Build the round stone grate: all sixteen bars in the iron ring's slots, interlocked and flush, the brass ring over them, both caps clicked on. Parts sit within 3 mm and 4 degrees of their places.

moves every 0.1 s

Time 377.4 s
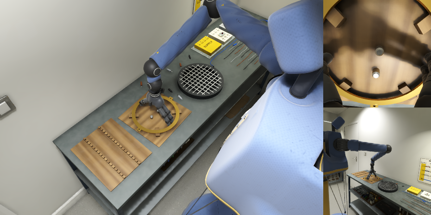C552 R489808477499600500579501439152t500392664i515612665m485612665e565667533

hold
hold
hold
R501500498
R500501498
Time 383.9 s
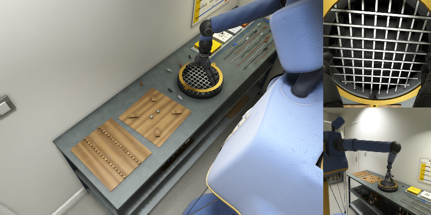C552 R562798547500600501575500434152t500392666i515613665m485613666e657660541

Re499494500
hold
hold
R502498499499500501500
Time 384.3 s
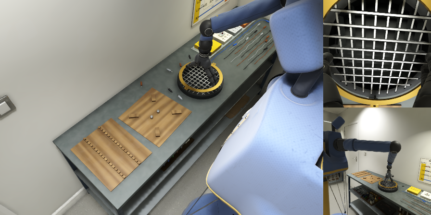C552 R562798547500600501575500433152t500392666i515613665m485613666e657659541

R502500500
R502500500e501500499
R500499499
R500499498
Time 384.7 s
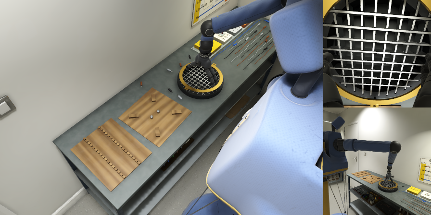C552 R563800547499600500575500433152t500392666i515613665m485613666e658660541

R500500498
hold
R500499499
R500499499
